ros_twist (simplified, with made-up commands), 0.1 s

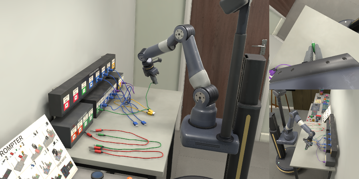R 398 -306 121, -30 -34 -89, -75 66 0, 10. Base. Camera 92 1609 758, 21 -92 -34, -97 -24 3

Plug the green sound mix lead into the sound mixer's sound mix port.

twist: {linear: {x: -0.005, y: 0.222, z: 0.095}, angular: {x: 0.13, y: -0.11, z: 0.88}}
gripper: {position: 0.000}
cmd_vel: {linear: {x: 0.000, y: 0.000}, angular: {z: 0.00}}
